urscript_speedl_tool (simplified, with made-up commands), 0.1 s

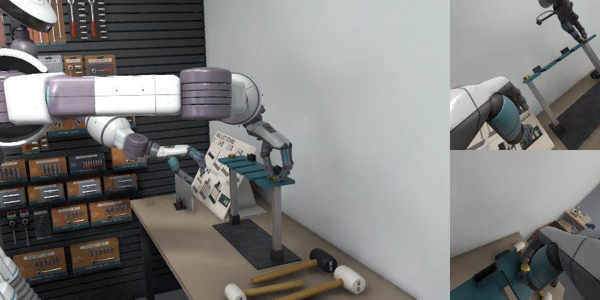R 143 401 1427, 0 100 1, 74 1 -67, 18, tips 21 39 153, 30 77 154, 6 77 154. L -133 490 1787, 56 83 6, -82 56 -10, 34, tips 21 -31 153, 29 -85 154, 6 -85 154. Base. Camera 693, -1 22 98, 100 4 0

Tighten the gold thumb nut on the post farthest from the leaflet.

right: speedl(in_tool([-0.001, -0.003, -0.008, 0.00, 0.06, 0.44]), a=5)
right: rq_move(215)
right: set_thumb([-0.005, -0.012, 0.002])
right: set_index([0.000, 0.000, 0.000])
right: set_middle([0.000, 0.012, 0.009])
left: speedl(in_tool([0.000, 0.000, 0.000, 0.00, 0.00, 0.00]), a=5)
left: rq_move(182)
left: set_thumb([0.000, 0.000, 0.000])
left: set_index([0.000, 0.000, 0.000])
left: set_middle([0.000, 0.000, 0.000])
set_base([0.000, 0.000, 0.00])
